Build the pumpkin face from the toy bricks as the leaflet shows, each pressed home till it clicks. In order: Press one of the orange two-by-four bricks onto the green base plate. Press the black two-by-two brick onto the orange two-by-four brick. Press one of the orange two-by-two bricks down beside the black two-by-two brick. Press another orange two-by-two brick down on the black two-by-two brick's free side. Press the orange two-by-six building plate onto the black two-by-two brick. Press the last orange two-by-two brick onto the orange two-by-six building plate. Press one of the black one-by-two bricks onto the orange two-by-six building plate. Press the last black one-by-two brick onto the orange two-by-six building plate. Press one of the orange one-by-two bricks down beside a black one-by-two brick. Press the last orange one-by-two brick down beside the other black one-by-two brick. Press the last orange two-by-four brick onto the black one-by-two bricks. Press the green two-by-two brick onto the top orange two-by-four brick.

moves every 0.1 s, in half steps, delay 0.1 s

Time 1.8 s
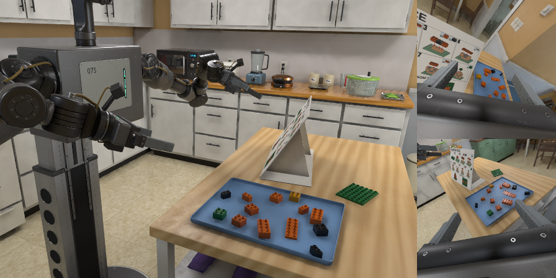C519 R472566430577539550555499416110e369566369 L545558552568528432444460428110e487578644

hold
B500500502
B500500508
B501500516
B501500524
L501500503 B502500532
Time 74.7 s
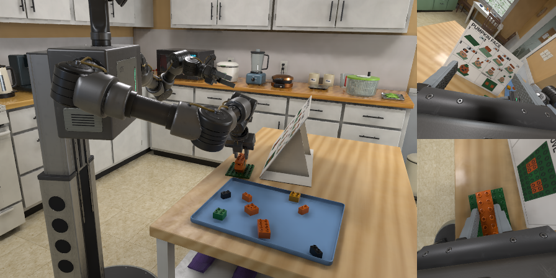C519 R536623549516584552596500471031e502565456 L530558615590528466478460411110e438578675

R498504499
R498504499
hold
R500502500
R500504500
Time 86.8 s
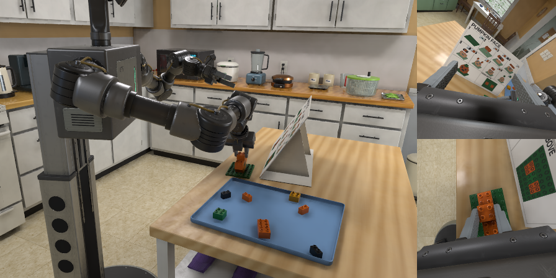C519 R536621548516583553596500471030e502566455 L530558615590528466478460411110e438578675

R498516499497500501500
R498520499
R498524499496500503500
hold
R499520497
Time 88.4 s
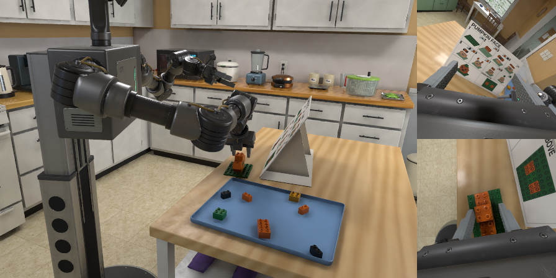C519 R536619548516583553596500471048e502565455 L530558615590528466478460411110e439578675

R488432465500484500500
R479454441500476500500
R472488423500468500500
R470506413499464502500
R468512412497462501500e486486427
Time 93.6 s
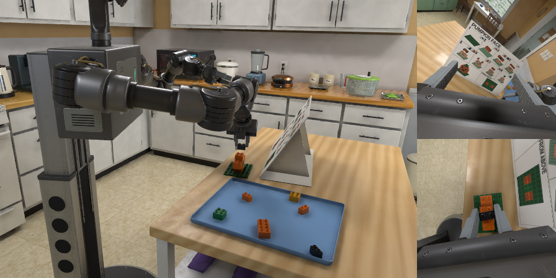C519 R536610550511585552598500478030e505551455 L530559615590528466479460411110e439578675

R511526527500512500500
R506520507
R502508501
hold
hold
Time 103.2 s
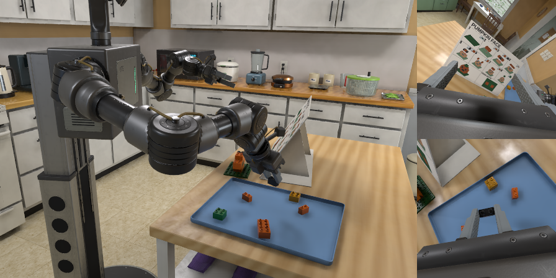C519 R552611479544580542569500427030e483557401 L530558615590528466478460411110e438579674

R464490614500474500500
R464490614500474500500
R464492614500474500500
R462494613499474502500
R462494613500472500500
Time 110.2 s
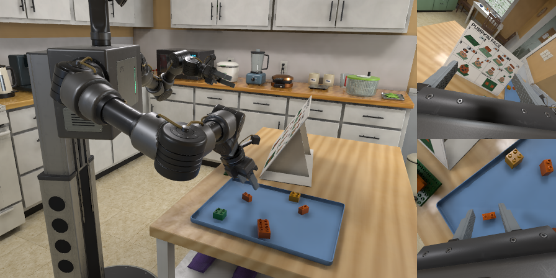C519 R537623488544583534561500421048e485564406 L530558615590528466478460411110e438578675

R498540499500498500500
R498534499
R498522499
R500510500
hold
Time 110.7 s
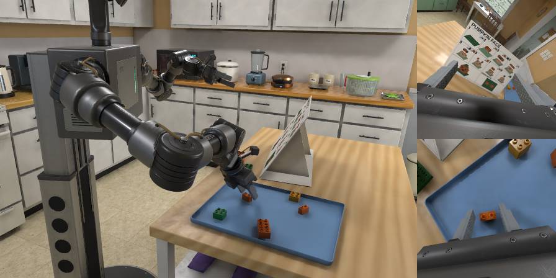C519 R537632488543583534562500421048e483569407 L530558615590528466478460411110e438578675

hold
R500500500500500500460
R500500500500500500460
R500500500500500500460
R500498500500500500460
R500498500500500500469
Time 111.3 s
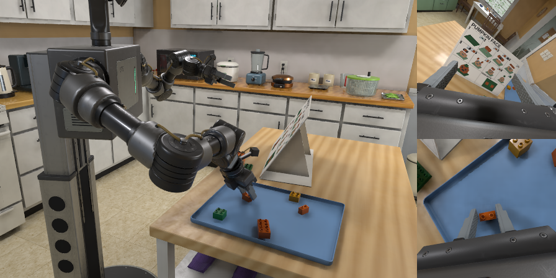C519 R537633488544583534562500421031e483570407 L530558615590528466478460411110e438578675

hold
hold
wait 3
R500478500
R499454502500498500500
R500430520500494500500
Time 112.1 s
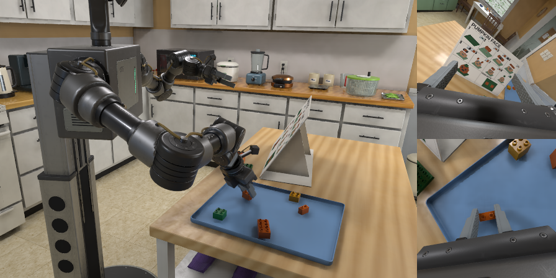C519 R537630488544583534562500422030e484569407 L530558615590528466478460411110e438579675

R501424545500490500500
R502438576500484500500
R501462600500476500500
R501476611500474500500
R501480611500474500500
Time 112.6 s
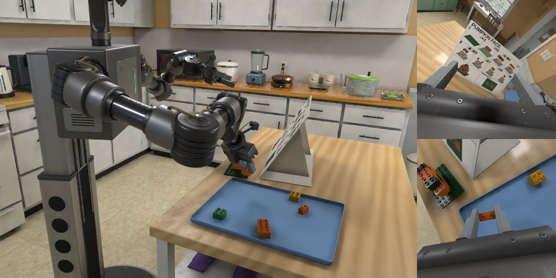C519 R537615505538583540573500431030e493560416 L530558615590528466478460411110e438578675

R500482608500474500500
R502480609500474500500
R501482611500474500500
R499486610502474501500
R499488610503474499500
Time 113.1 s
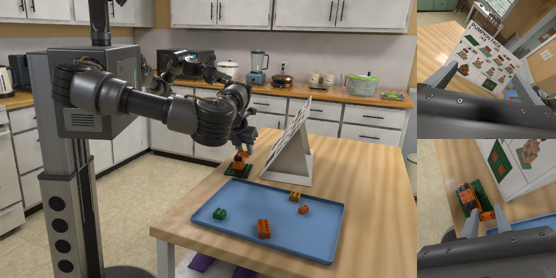C519 R537611534527584548587500451030e502556440 L530558615590528466479460411110e439578675

R501492606501474498500
R500500595500478500500
R500508580500482500500
R500518551501488498500
R500524524501494498500
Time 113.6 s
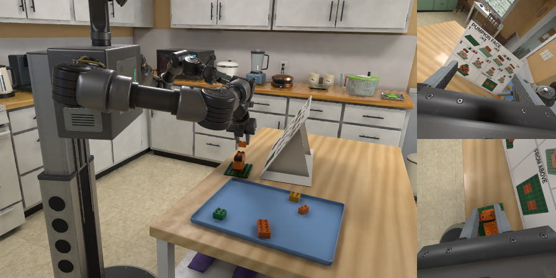C519 R538611559517583552595500469030e505553464 L530559615590528466479460411110e439578675

R499516506
R500506500
hold
hold
R498512499
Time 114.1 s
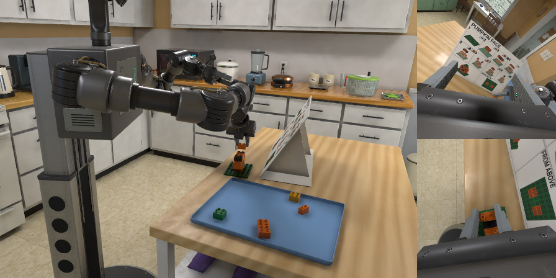C519 R538614561517583553596500470030e505555467 L530558615590528466478460411110e438578675

R499522497
R500524496
R501520498
R499514497
hold
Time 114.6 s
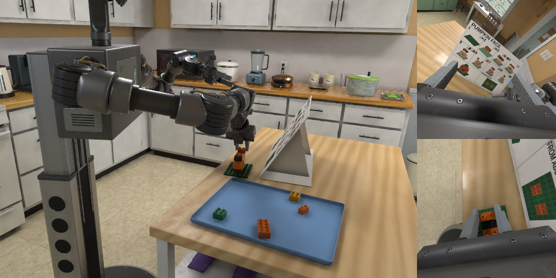C519 R538619561517583553596500470030e504558467 L530558615590528466478460411110e438579675

R499502497
R499504497
hold
R500502500
R500502500
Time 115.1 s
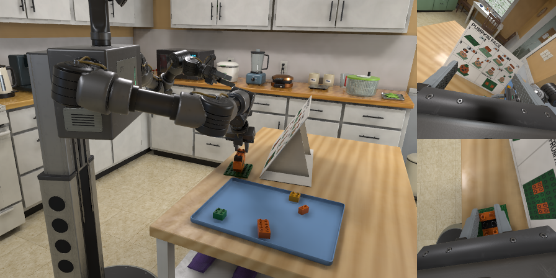C519 R537620560517583553596500470030e504559466 L530558615590528466478460411110e438579675

R500504500
hold
R500504500
R500508500
R500510500499500502500
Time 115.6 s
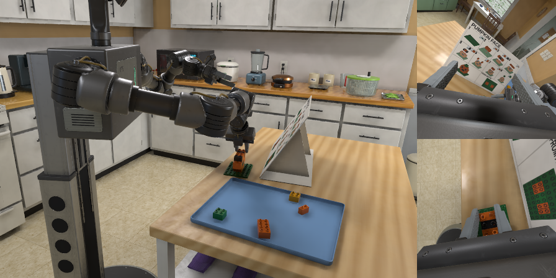C519 R537620560517583553596500470030e504559466 L529558615590528466478460411110e438578675

R501512498
R499512497497500501500
hold
hold
hold
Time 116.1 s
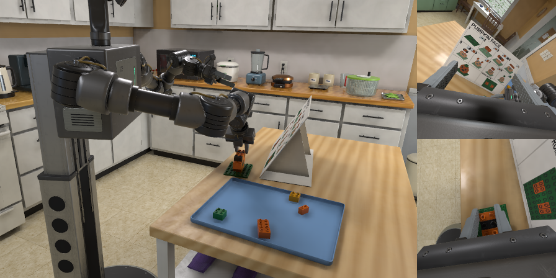C519 R537621560517583553596500470030e504559467 L529558615590528466478460411110e438579675

R500506500
R500502500500500500518
hold
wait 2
R498494499
R498474499
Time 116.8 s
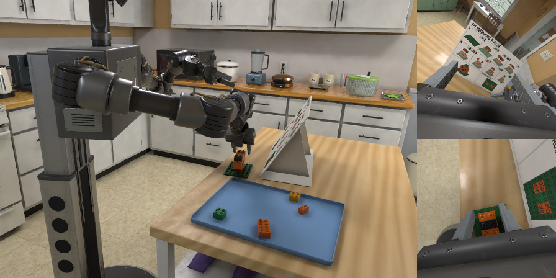C519 R537621560517583553595500470048e504560466 L530558615590528466478460411110e439578675

R503450495
R507436475500510500500
R512434451499520502500
R519460427499530502500
R523490414500536500500
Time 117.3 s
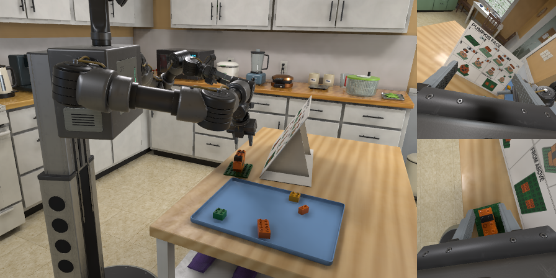C519 R539609555520583551593500464048e505553462 L530559615590528466478460411110e438579675

R525508410500538500500
R525508414499538502500
R527508420499540502500
R525508423497540501500
R525508428497540501500
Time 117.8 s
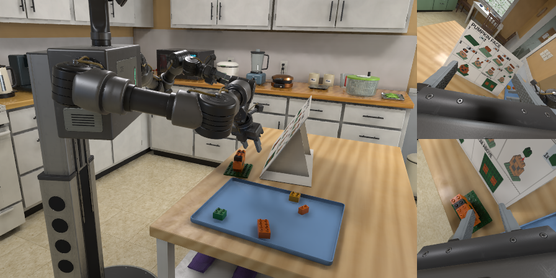C519 R545609533536584542575500434048e504554446 L530558615590528466478460411110e438579675

R524508430500538500500
R525508432500538500500
R526508435497540501500e500482482
R527506438497540501500e502468490
R525506441500540500500e502466492
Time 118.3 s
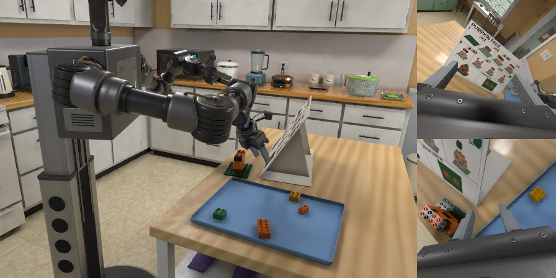C519 R552611515547584526548500412048e503553438 L530558615590528466478460411110e438578675

R524508445500540500500e503468499
R524506445499540502500e505466504
R524506449499538502500e505468509
R525506452500538500500e504468515
R524506454498540499500e507466523
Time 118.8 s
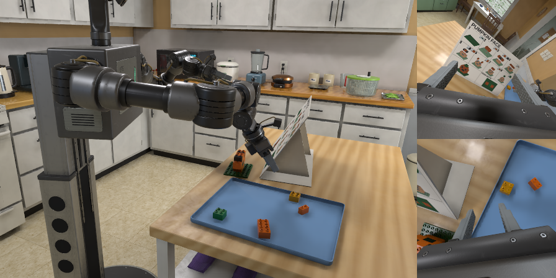C519 R558613500552585508513501401048e503545438 L530558615590528466478460411110e438579674

R523508456497540501500e508468530
R523504460500540500500e507466532
R521510459500540500500e508478535
R523506460500538500500e506482534
R522506462499538502500e506480543
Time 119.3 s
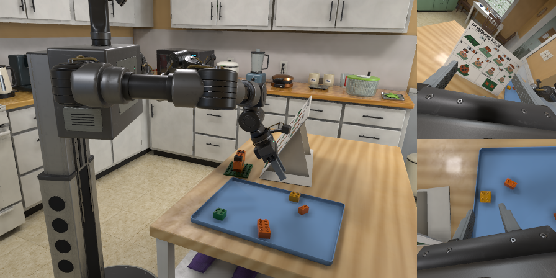C519 R564615489552585488477500403048e505537445 L530559615590528466478460411110e438579675

R522506462500540500500e506480547
R520506463500540500500e504490544
R520506463500540500500
R520508463500538500500e503510541
R521508461500538500500e503506550
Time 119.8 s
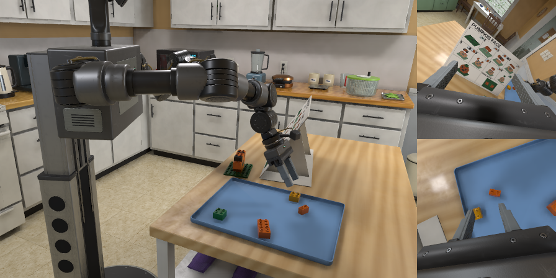C519 R570617479544585471444500417048e506534455 L530559615590528466478460411110e439578675

R522508462500538500500
R520512467500536500500
R515518474500530500500
R509526480500522500500
R505528489500512500500
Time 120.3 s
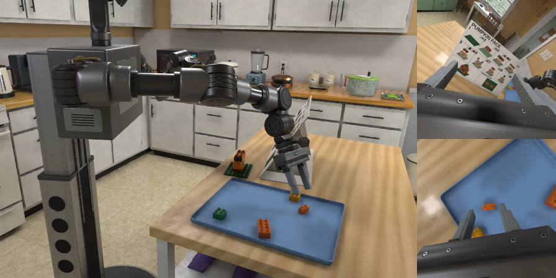C519 R575620470532586459421500439048e506540468 L530558615590528466478460411110e439578675

R503518495
hold
hold
hold
R499514502
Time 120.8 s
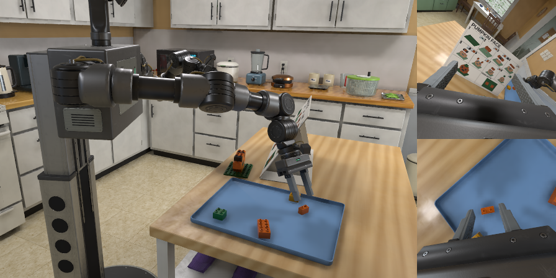C519 R576624468529586457417500444048e505544472 L530558615590528466478460411110e439578675

R498528504
R498538504
R500538500
R500534500
R500522500
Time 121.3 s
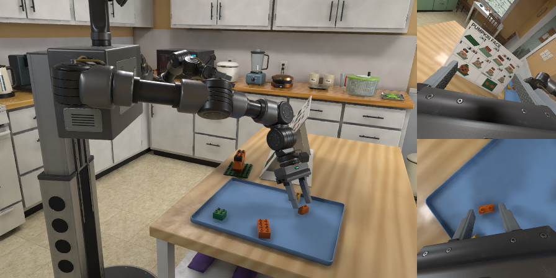C519 R576632468529586457417500444048e505550475 L530558615590528466478460411110e439578675

R500510500
hold
hold
R500500500500500500460
R500500500500500500460
R500500500500500500460
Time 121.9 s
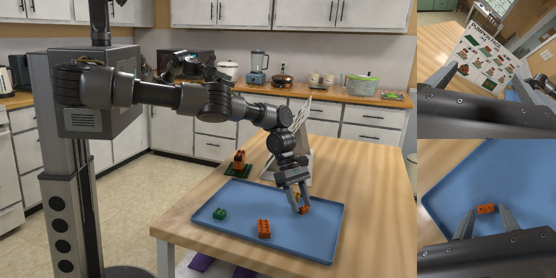C519 R576634469529586457417500443048e504552476 L530558615590528466478460411110e439578675

R500498500500500500460
R498500499500500500469
hold
R501500498
hold
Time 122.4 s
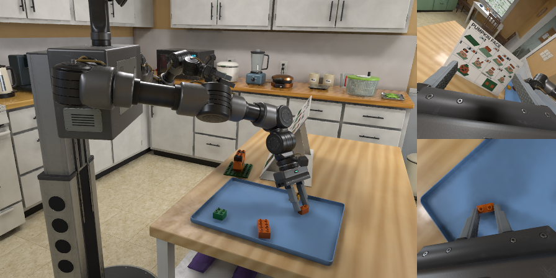C519 R576634469529586457417500444030e504552476 L530558615590528466478460411110e439578675

hold
hold
R498474499
R497450501500498500500
R497432507500490500500
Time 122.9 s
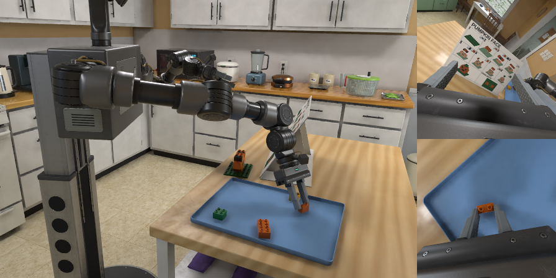C519 R576630469530585457418500443030e504551475 L530559615590528466478460411110e439579675

R491434515500480500500
R487452523500470500500
R483478527499464502500
R484494530499462502500
R486494531502460501500
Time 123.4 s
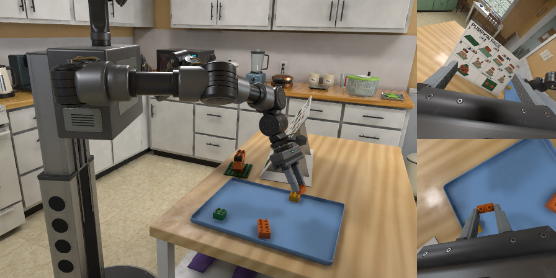C519 R573619474539585465433500425030e506537462 L530558615590528466478460411110e438579675

R483494532502460501500
R483492532502460501500
R481494531500460500500
R481494531500462500500
R482494534500460500500
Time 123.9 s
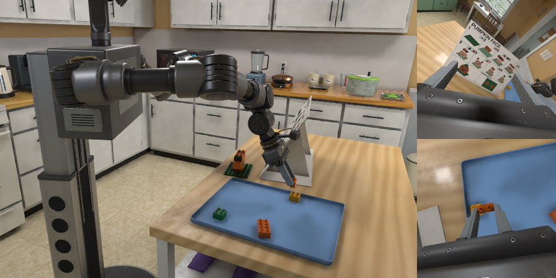C519 R569617482549585481464500407030e506531451 L530558615590528466478460411110e438579675

R482494534502460501500
R479494534502460501500
R478492534500462500500
R478492534500462500500
R477494535500460500500
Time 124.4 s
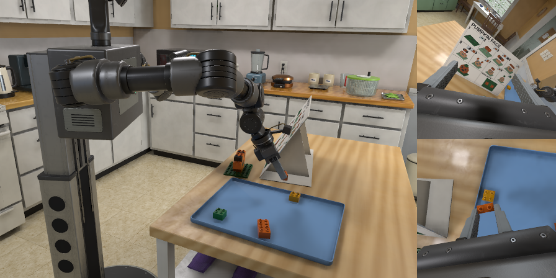C519 R563615491552585499499500400030e504528443 L530558615590528466478460411110e438579675

R477494535500460500500
R477494535502460501500
R475494539502460501500
R473494538500460500500
R471494539500460500500
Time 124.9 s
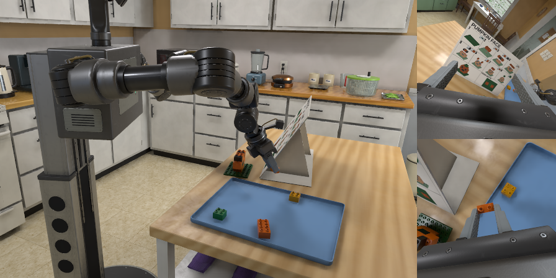C519 R557614501549585518535500406030e503527438 L530558615590528466478460411110e439579675

R470492541500462500500
R469492543500462500500
R469494543501462503500e499490502
R467494546501460503500
R464494549500460500500
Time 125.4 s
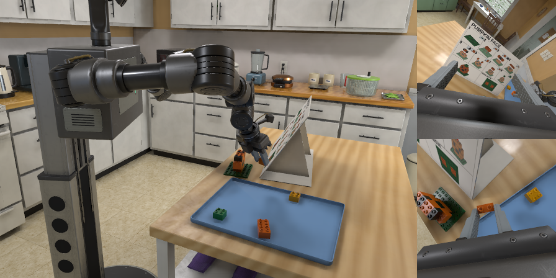C519 R549612512539586534565500424030e502525436 L530558615590528466478460411110e438578675

R456494557500460500500
R454494560500462500500
R451494561500462500500
R450496563502462501500
R455502558502464501500
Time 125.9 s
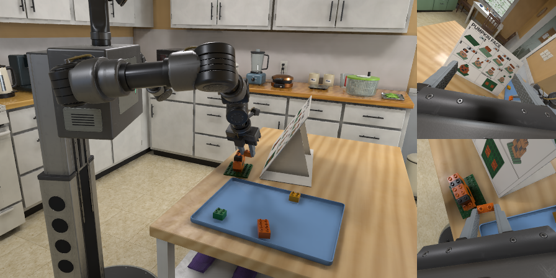C519 R538610528526586545588499452030e503524442 L530558615590528466478460411110e438579675

R461512550500468500500
R473520534500478500500
R485526517500490500500
R496518505
hold
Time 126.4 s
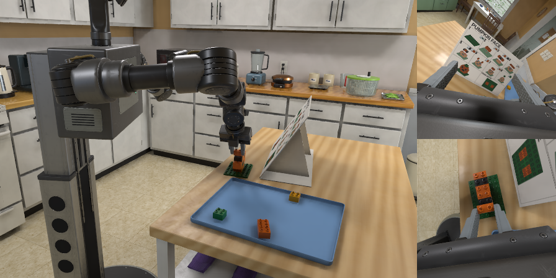C519 R530615537516586549595500470030e505527448 L530558615590528466478460411110e438579675

hold
R498500499500498500500
hold
R500500500
R500502500
R500512500
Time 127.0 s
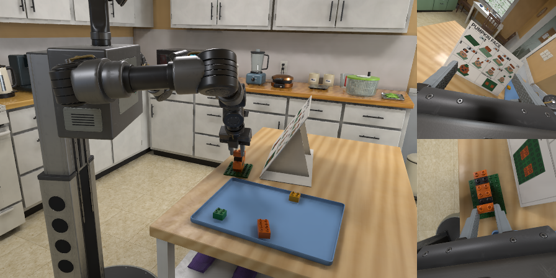C519 R530615537515585550596500471030e505528448 L530558615590528466478460411110e438579675

R498522499
R497524501e502512505
R499520502
R502514501
R502508501
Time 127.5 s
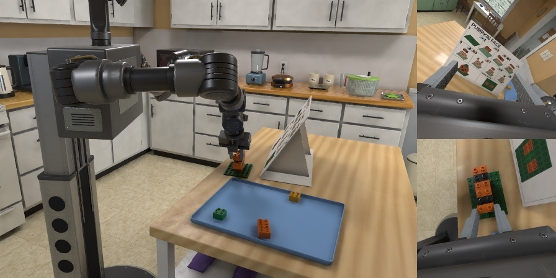C519 R530620537515585550596500471030e505530449 L530558615590528466478460411110e438579674

hold
R500502500
hold
R500502500
R500504500
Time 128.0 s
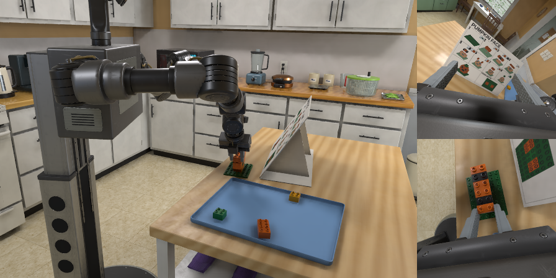C519 R530621538515585550596500471030e506532450 L530558615590528466478460411110e438579674

hold
R498506499
hold
R498510499499498502500
R498512499
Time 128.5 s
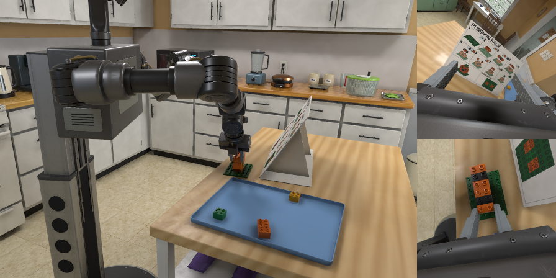C519 R530621538516585550596499471030e506532450 L529558615590528466478460411110e438579674

R498514499497500501500
R498514499497500501500
hold
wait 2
R498508499
R498502499500500500518
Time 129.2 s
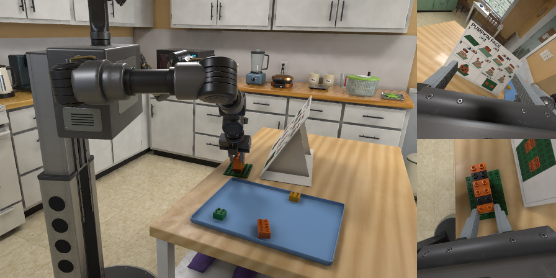C519 R530622538515585550596500471030e506533450 L529558615590528466478460411110e438579674

hold
hold
hold
R500496500
R500476500
